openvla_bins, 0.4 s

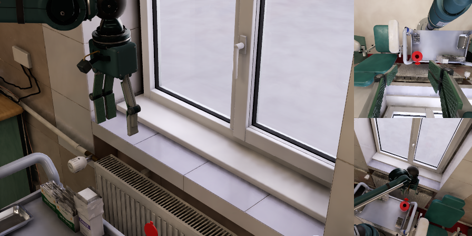R -148 5 1328, 2 89 46, -69 -32 65, 99. Camera 2148, -1 -87 -49

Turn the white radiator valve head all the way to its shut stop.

96 128 204 128 127 126 154
